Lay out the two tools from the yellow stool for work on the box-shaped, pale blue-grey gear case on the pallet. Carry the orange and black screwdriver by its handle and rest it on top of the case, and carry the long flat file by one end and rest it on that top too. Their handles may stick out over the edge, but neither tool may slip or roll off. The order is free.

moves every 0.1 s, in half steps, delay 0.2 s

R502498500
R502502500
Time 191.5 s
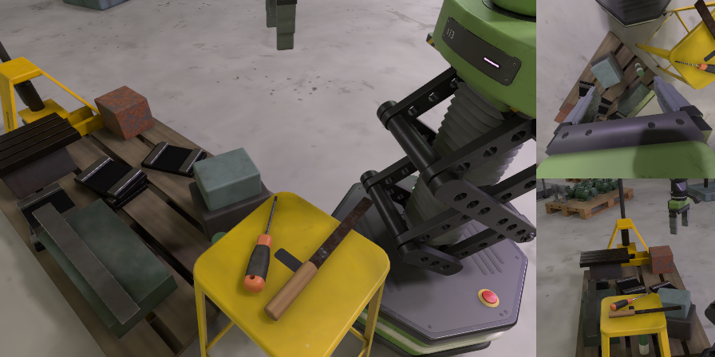C545 R502560401500600500517500401094e541449394

R502512500e500514500
R502524502e500528500
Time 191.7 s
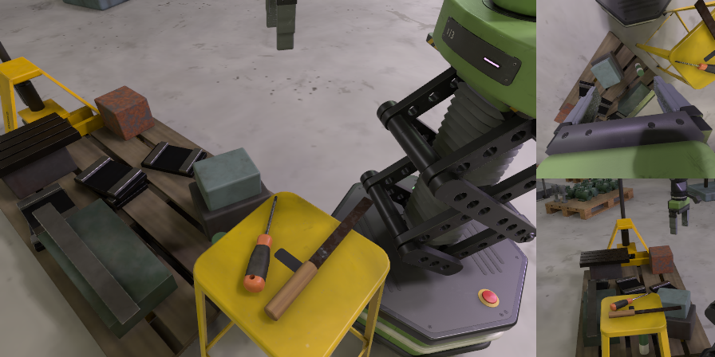C545 R502560401500600500517500401094e541449394

R502538502e500542500
R500546500e498548500
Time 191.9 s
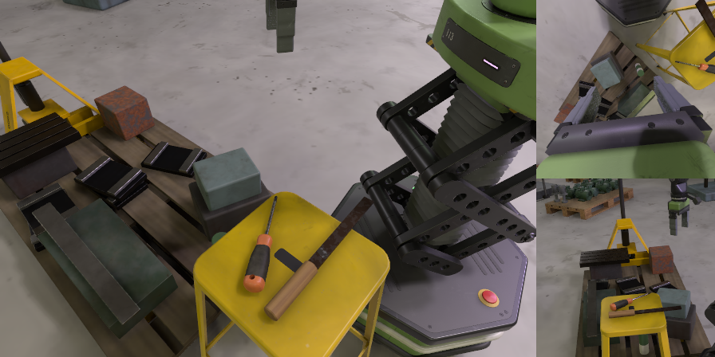C545 R502562401500600500517500401094e541450394

R500552500e494552501
R502548500e496548500
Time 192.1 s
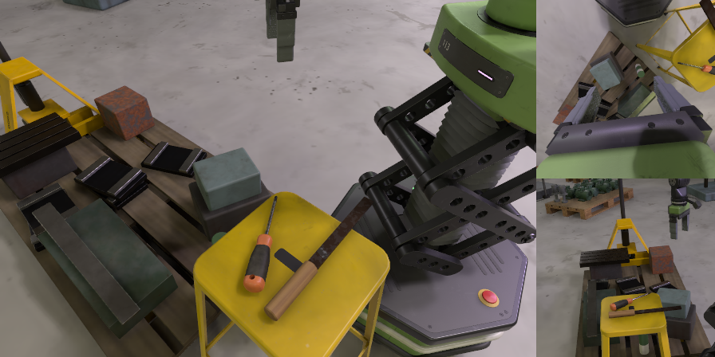C545 R502567401500600500517500401094e541454394

R502540500e500542500
R502538500e500542500
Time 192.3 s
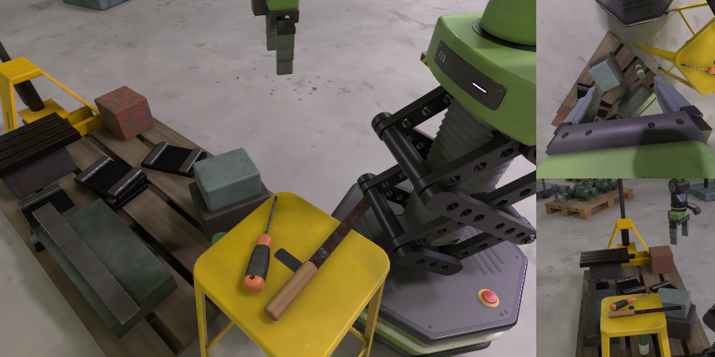C545 R502572401500600500517500401094e540460394

R502536502e502540500
R502538502e502542500
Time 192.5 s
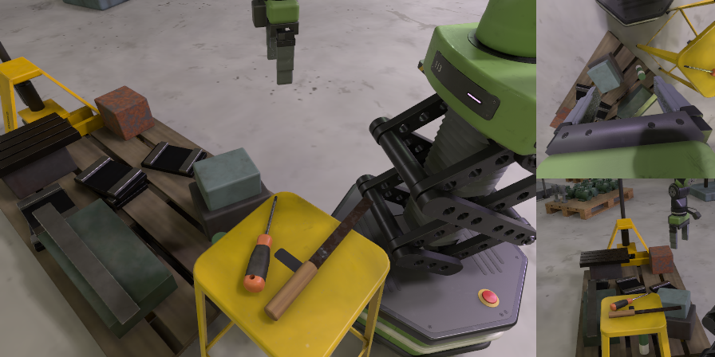C545 R502577401500600500517500401094e540464394

R502542500e500544500
R502540500e500544500
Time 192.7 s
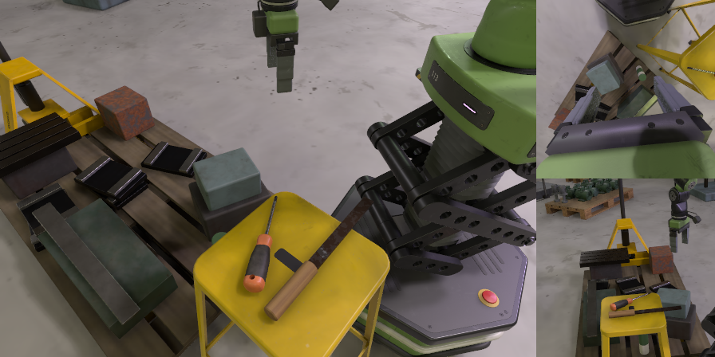C545 R502580401500600500517500401094e540469394

R500538500e500542500
R500540502e500542500
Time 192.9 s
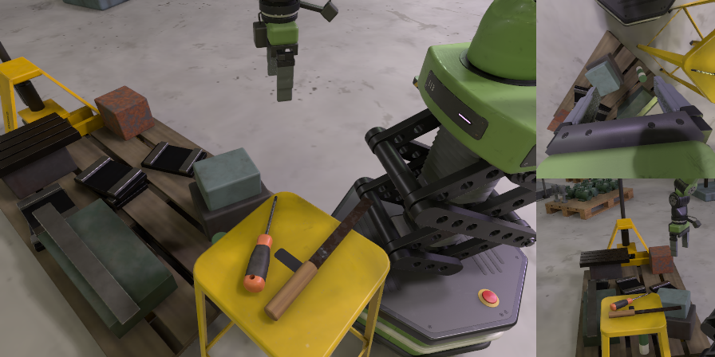C545 R502586401500600500517500401094e540473394

R502540500e500542500
R502536500e502540498
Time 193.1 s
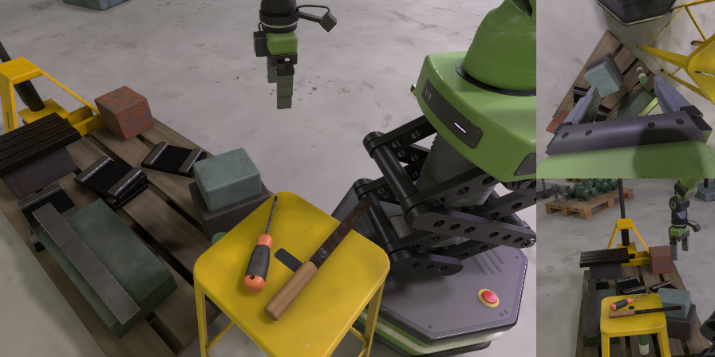C545 R502590401500600500517500401094e540478394

R502526500e508534497
R500512502
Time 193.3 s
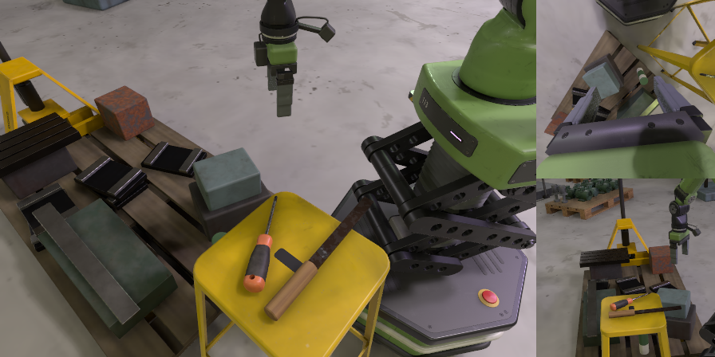C545 R502595401500600500517500401094e540482394

hold
hold
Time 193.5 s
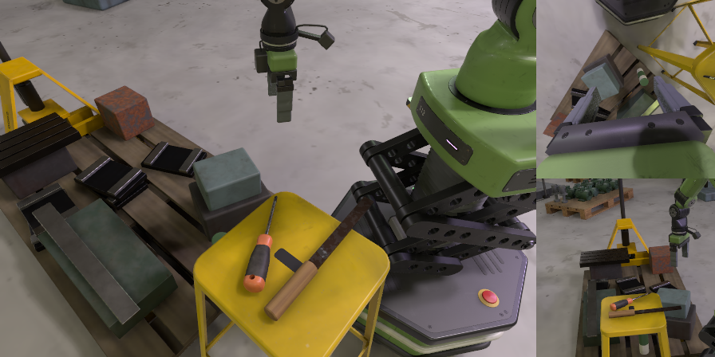C545 R502597401500600500517500401094e541486394

R502502500
hold
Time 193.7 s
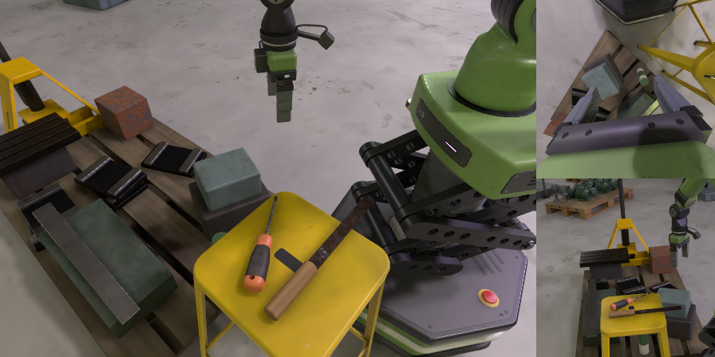C545 R502597401500600500517500401094e542487394

hold
R501498490498496502460
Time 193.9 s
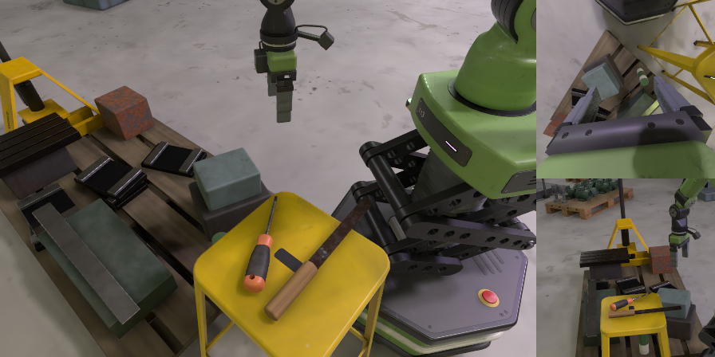C545 R502597401500600500517500401094e541487394

R498498478497490506460
R496498460493482511460
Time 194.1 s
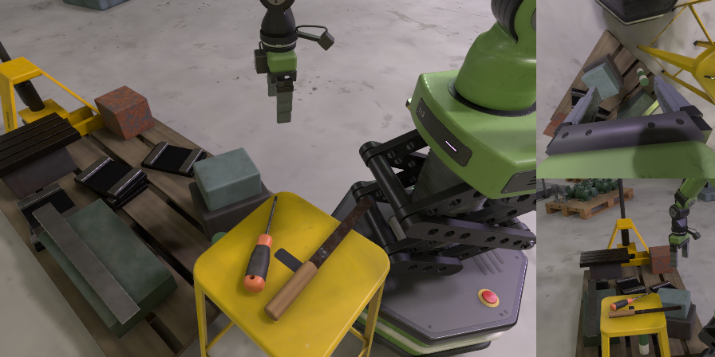C545 R502597401500600500517500401094e541487394

R495498446491474513465
R493498434489470515500
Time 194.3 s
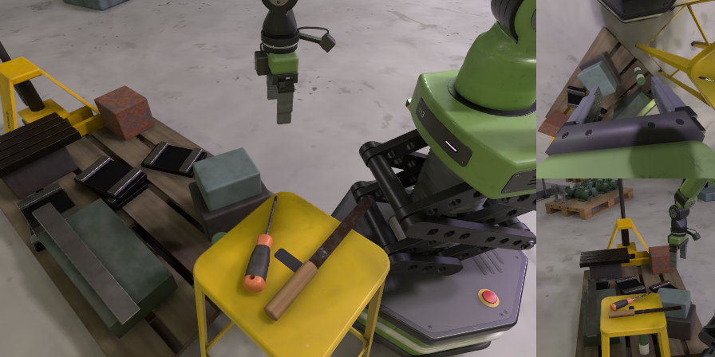C545 R502597398497600498521499402078e542486394

R493498428490468517500
R490498425488466519500
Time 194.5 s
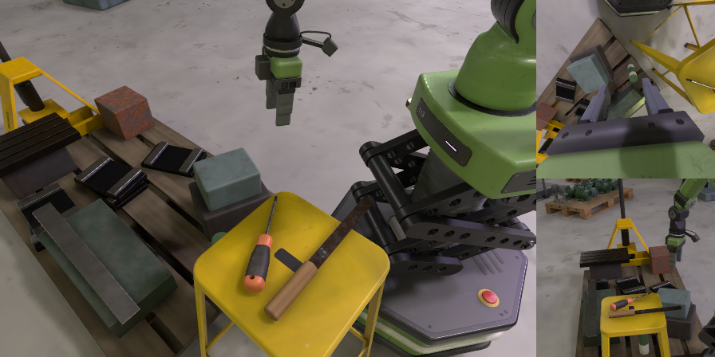C545 R501597392493600494531497405054e542485392

R492498424488466519500
R492498424488466517500
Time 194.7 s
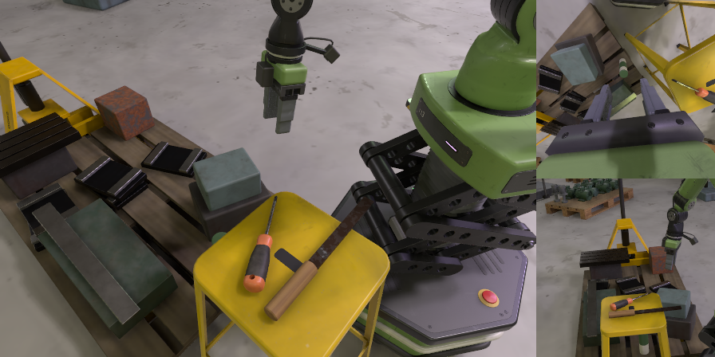C545 R500597384488599489543496410051e543485391

R492496424488466517500
R492498424488466517500
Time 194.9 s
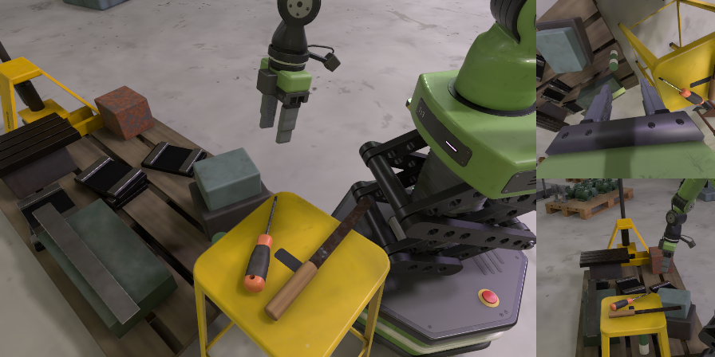C545 R499597376483597483554495416051e543484390

R494498424488466517500
R494498424488466517500
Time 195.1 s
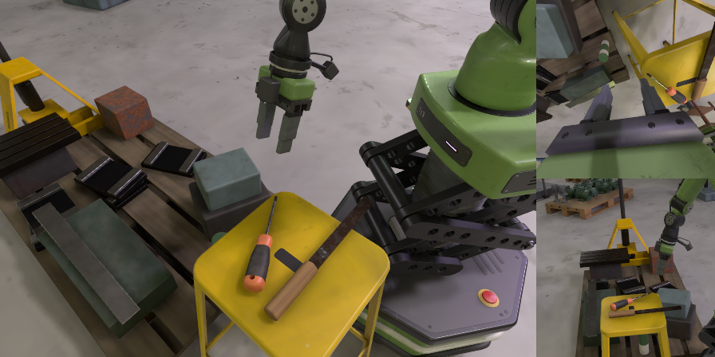C545 R498597368479595477564495424051e542485388

R494496424488466519500
R495494426488468519500
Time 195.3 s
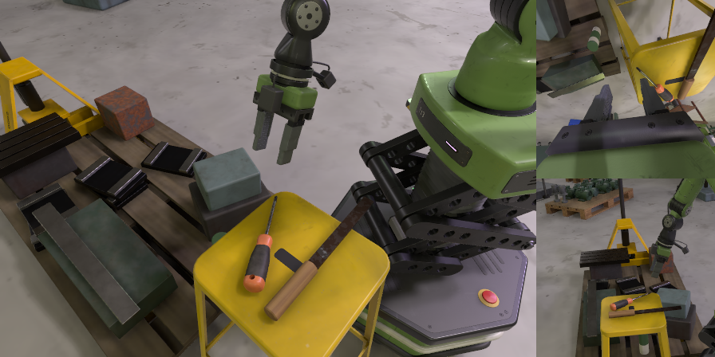C545 R498597360477593470574497432051e541486387

R497496426488468517500
R496496424486466518500
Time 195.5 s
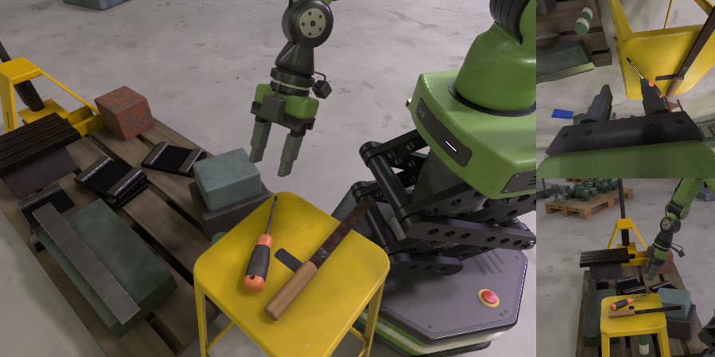C545 R497597352474589463581499442051e540487386

R496496424486466518500
R495496426488466519500
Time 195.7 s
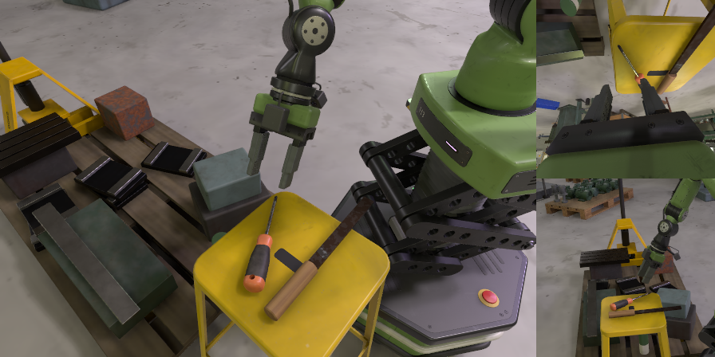C545 R496597344474586456588502452051e539489385

R497502428490468517500
R495514434489474515500
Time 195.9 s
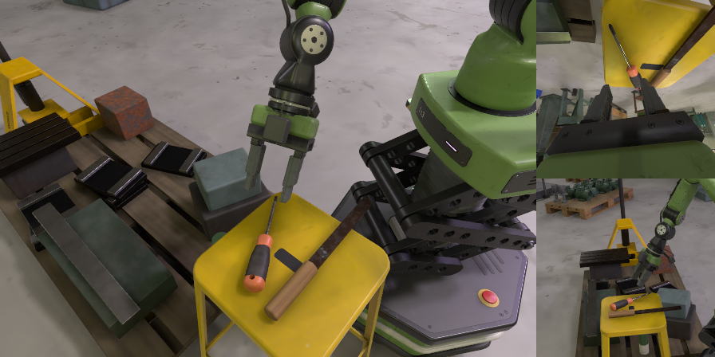C545 R496597336475582449593506463051e537491384

R494526442491480511500
R494530462495488507500
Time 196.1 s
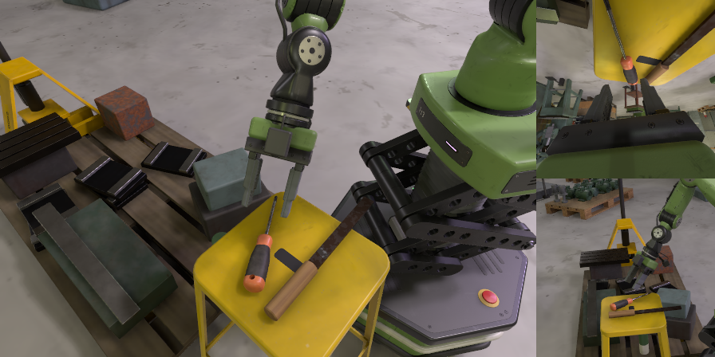C545 R495597328476579443596511474051e534494382

R498524480
R499512494
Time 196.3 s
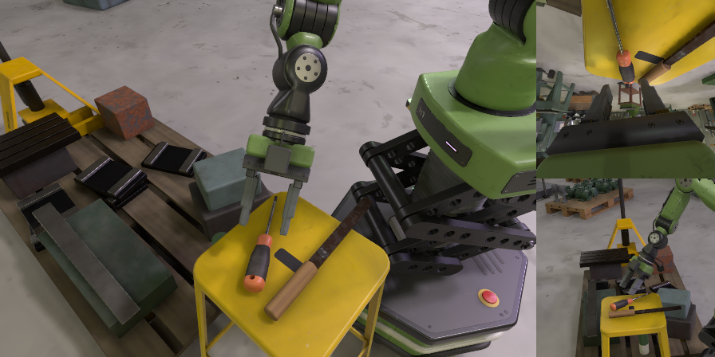C545 R494601322477576440597513480051e531499380

hold
hold
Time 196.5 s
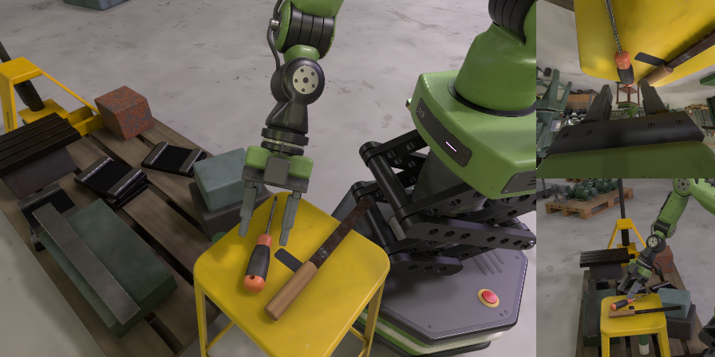C545 R494604321477576439597514481051e530503379

hold
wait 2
R502494502
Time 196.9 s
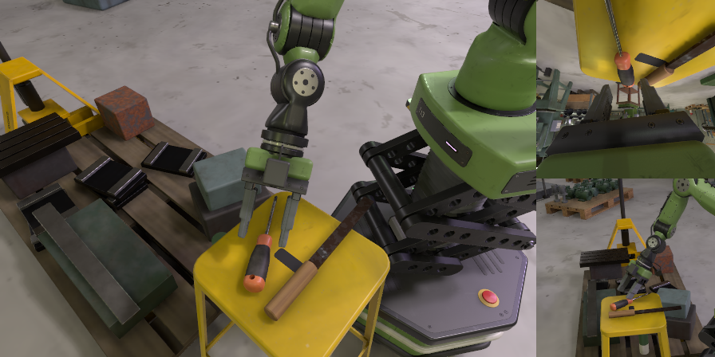C545 R494604321477576439597514481051e529503379

hold
hold
hold
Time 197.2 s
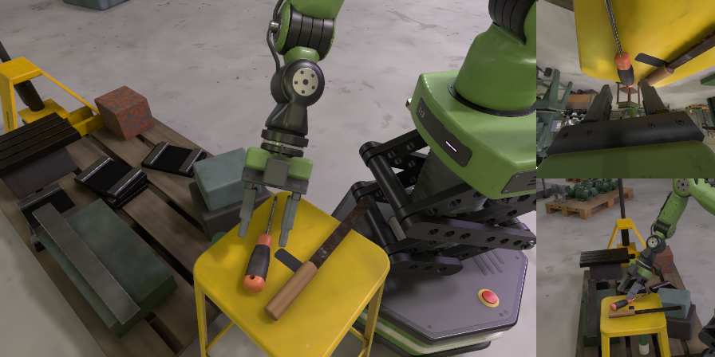C545 R494603321477576439597514481051e529503379

R500508498
R497520492
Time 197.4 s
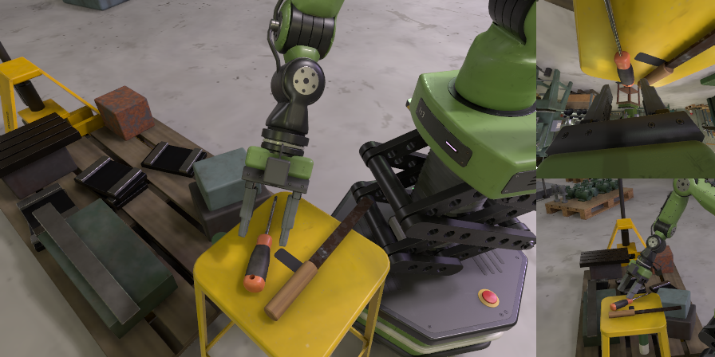C545 R494603321477576439597514481051e530503379

R497530486
R499534486500498500500
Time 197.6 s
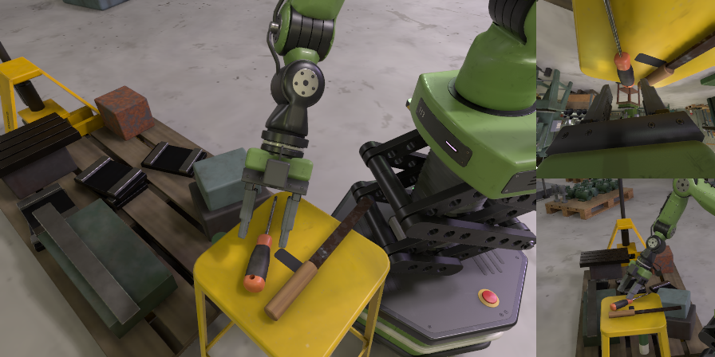C545 R494605320477576439597514480051e529503379

R499528488
R499518492
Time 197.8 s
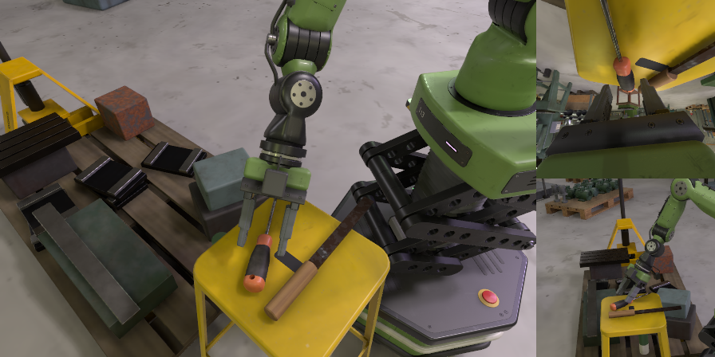C545 R493608319477576439597514481051e528506378

R500508496
hold
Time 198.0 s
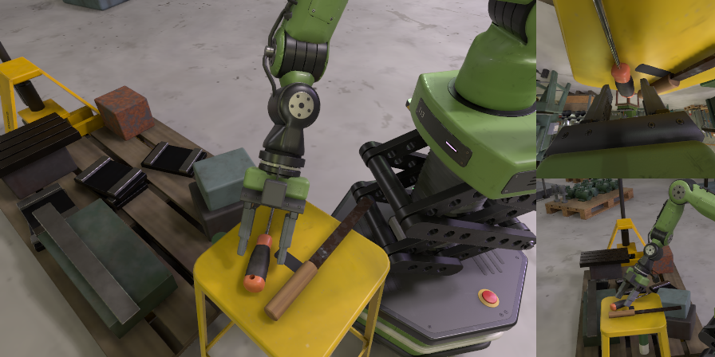C545 R493611317478576439597514481051e526510377

hold
R500496502500500500460
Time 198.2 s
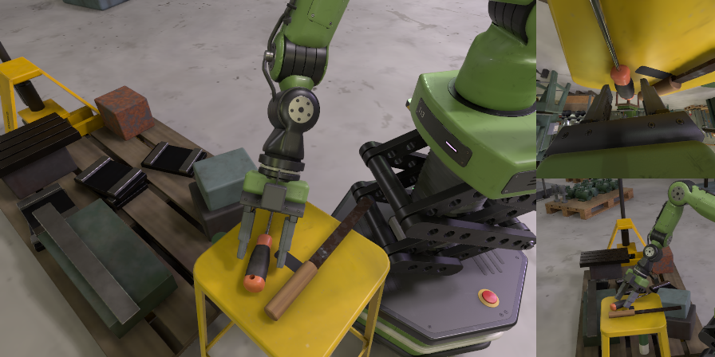C545 R493612317478576439597514481051e526511376

R500496502500500500460
R500496502500500502460
R502498502500500502460
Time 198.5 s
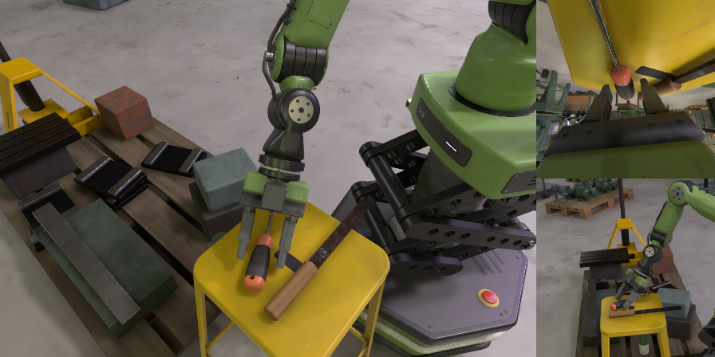C545 R493612317478576439597514481051e526511376

R502498500500500500469
hold
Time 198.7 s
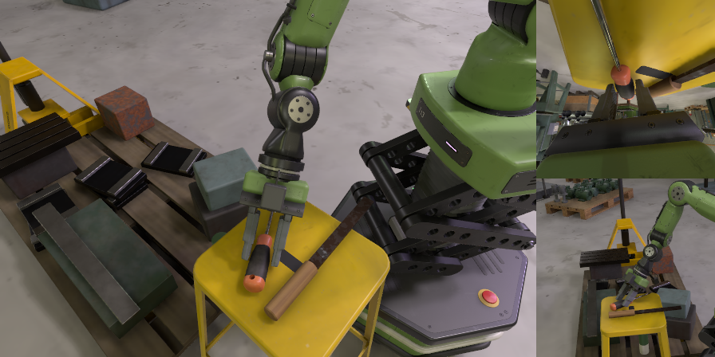C545 R493612317477576439597514481031e526511376

R502496502
R502488504
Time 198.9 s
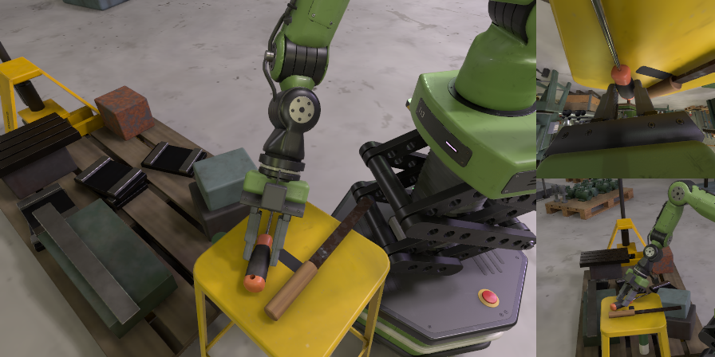C545 R493612317477576439597514481030e526511376

R503476506
R505460508
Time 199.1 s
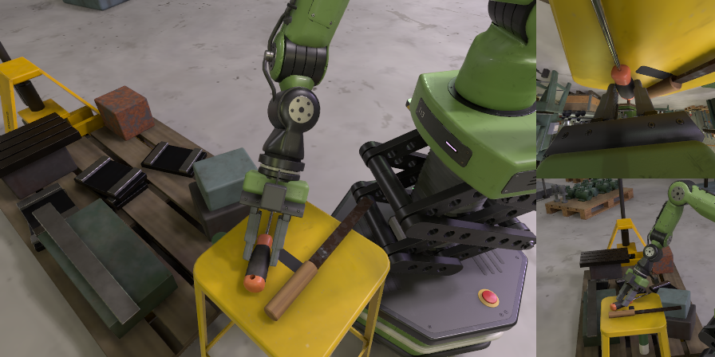C545 R493612317477576439597514481030e526511376

R505446510
R503444512
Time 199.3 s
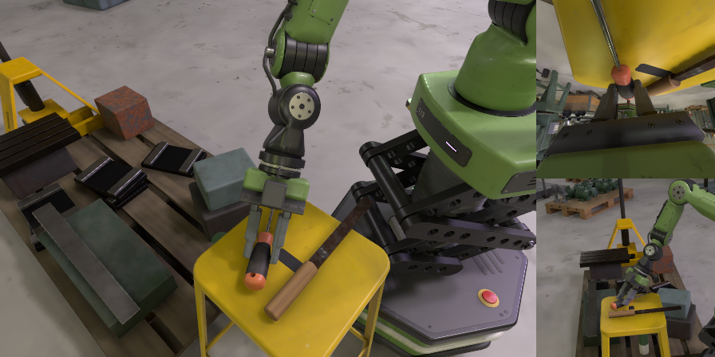C545 R493610318477576439597514481030e527509376

R503450510
R503462508
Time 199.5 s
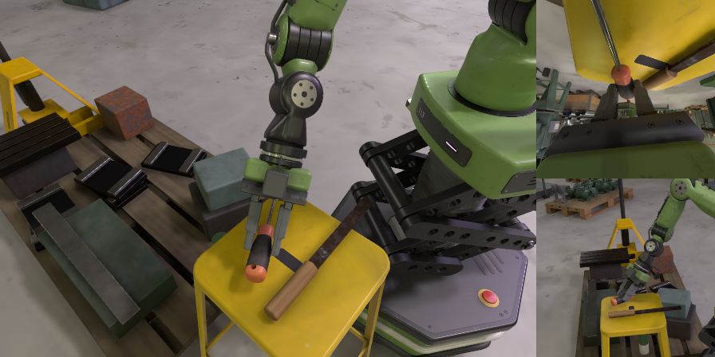C545 R494605318477576439597514481030e529504377

R504474504
R502486502
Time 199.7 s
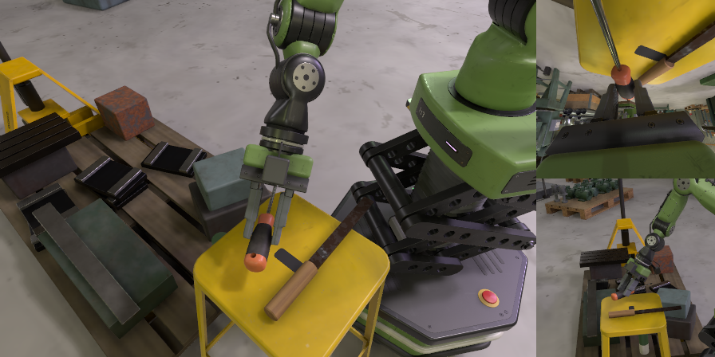C545 R494600320477576439597514481030e531500378

hold
hold
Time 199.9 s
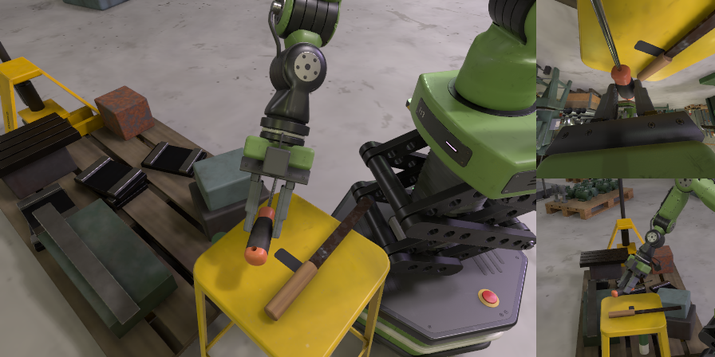C545 R494597320477576439597514481030e532498379

hold
R496498517500504500500
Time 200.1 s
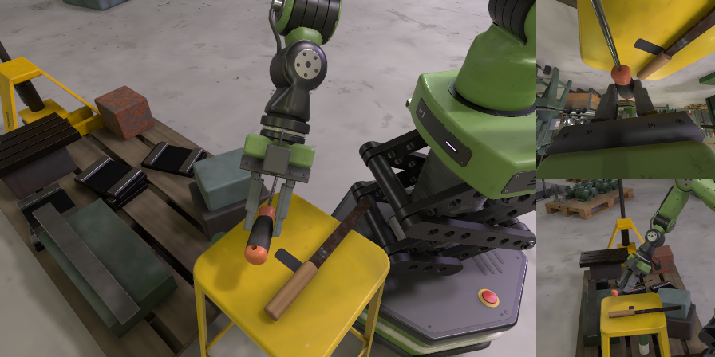C545 R494597320477576439597514481030e532498379

R489498533500510500500
R479500556500518500500
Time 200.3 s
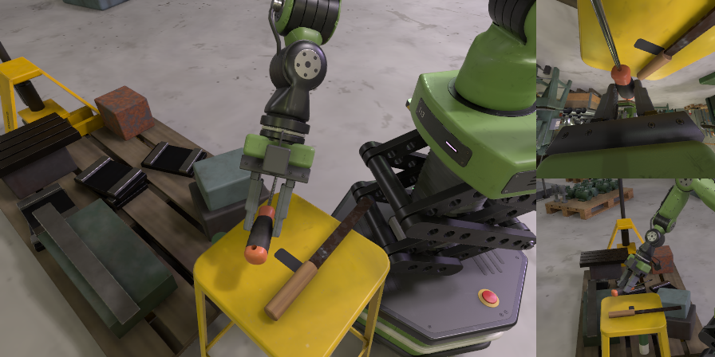C545 R494597320477576439597514481030e532498379

R474506577500524500500
R467512594500530500500
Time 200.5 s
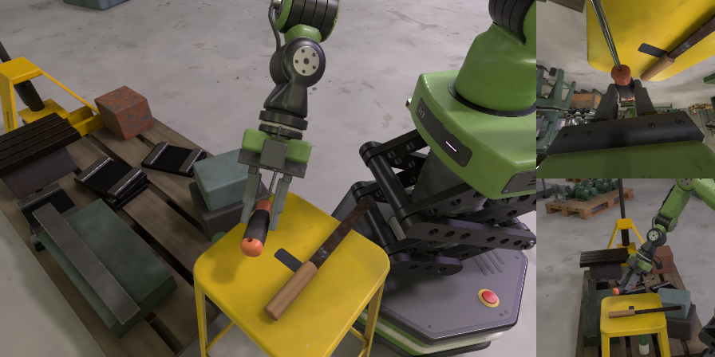C545 R492597324474576440596514477030e532498380

R464520602500534500500
R462526606500536500500
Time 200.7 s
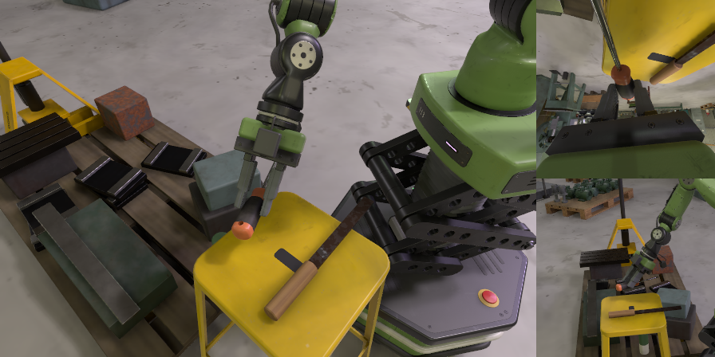C545 R489598333469576443594514468030e532497384

R462530604500536500500
R464534602500534502500
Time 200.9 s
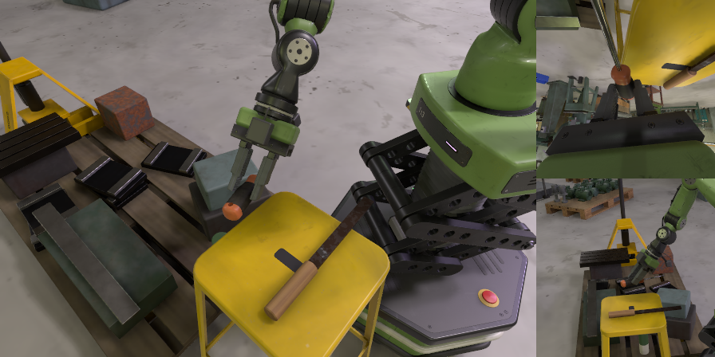C545 R485601344462576447589514456030e532498389

R464538600500534502500
R466544600500534500500
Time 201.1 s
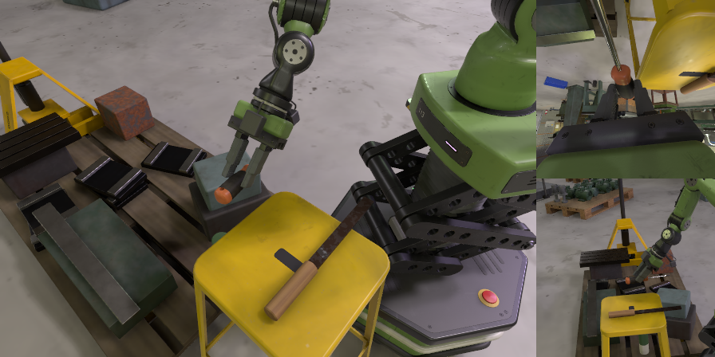C545 R482604352457576451584513447030e531501394

R468546600500534500500
R468548598500536500500
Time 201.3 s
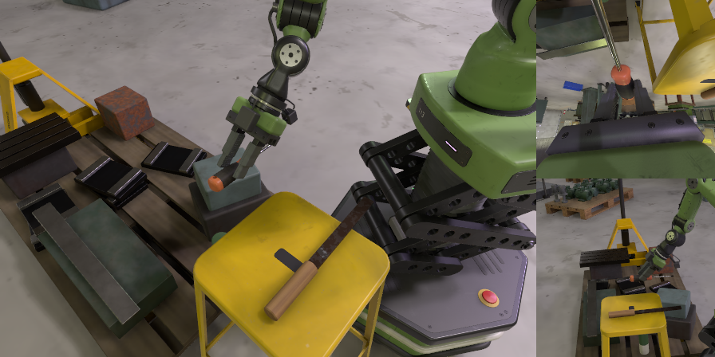C545 R477609365450576458575514435030e530504398

R468550598502536500500
R467552594502534500500
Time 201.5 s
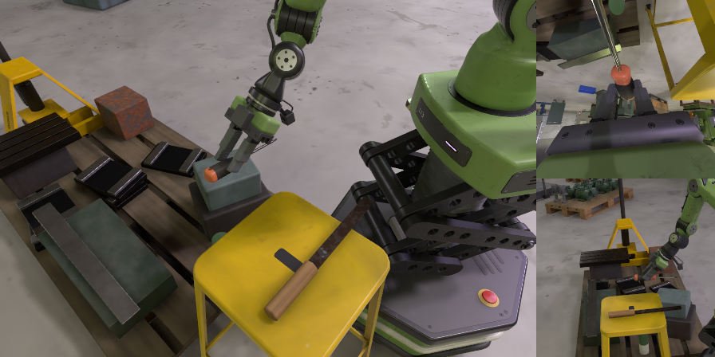C545 R474614376445576465566514426030e528509403

R469554594500534500500
R471558593500534500500e496562537
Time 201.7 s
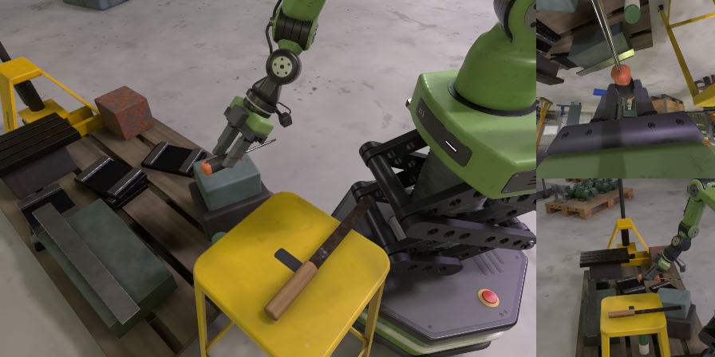C545 R470620386441576472556514418030e527514406

R471558593500534502500
R471558593502534502500
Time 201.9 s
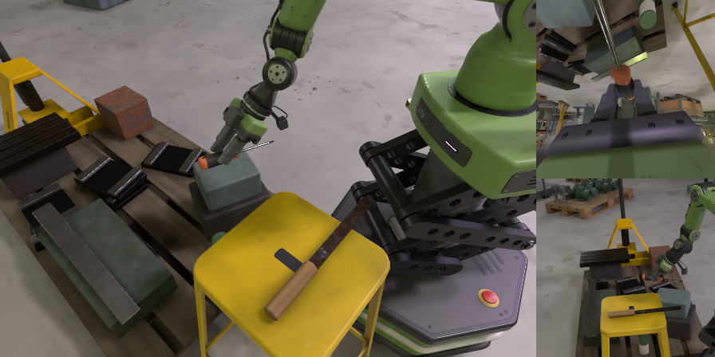C545 R467626395438576480546513412030e526520409

R471558591502534500500
R473560589500534500500
